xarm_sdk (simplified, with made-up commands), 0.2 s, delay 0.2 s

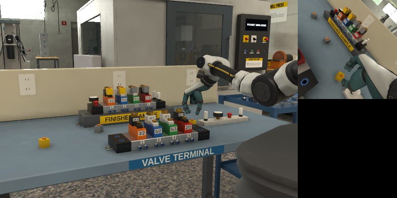R 654 -429 69, 0 0 -100, 100 7 0, 30, tips 15 25 124, 24 70 126, 7 69 125, -10 40 66, -21 39 60. Base. Camera -50 490 323, 72 -67 -17, -68 -73 0
arm.set_servo_cartesian([654.4, -428.9, 69.4, -179.8, -0.1, 94.2])
arm.set_gripper_position(266)
arm.move_thumb(14.8, 24.6, 123.9)
arm.move_index(23.5, 70.0, 125.7)
arm.move_middle(6.7, 69.2, 124.9)
arm.move_ring(-9.8, 39.8, 65.9)
arm.move_little(-21.1, 38.9, 59.5)
base.move(0.0, 0.0, 0.0)

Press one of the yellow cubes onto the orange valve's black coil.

arm.set_servo_cartesian([656.0, -429.8, 35.0, -180.1, 0.3, 93.7])
arm.set_gripper_position(383)
arm.move_thumb(14.8, 17.6, 123.9)
arm.move_index(23.5, 76.0, 124.7)
arm.move_middle(6.6, 76.2, 124.9)
arm.move_ring(-9.9, 39.9, 66.0)
arm.move_little(-20.8, 38.9, 59.5)
